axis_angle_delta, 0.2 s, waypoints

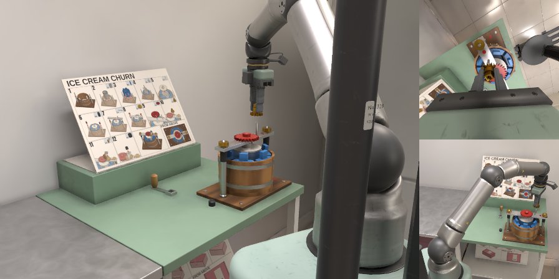R 651 -194 260, -1 0 -100, -100 2 1, 22. Base. Camera -409 505 512, 86 -43 -27, -45 -89 -1

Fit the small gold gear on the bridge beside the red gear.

position: 0.0 -0.3 -0.2; rotation: -0.67 -0.68 0.30 0.2; gripper: 1.0
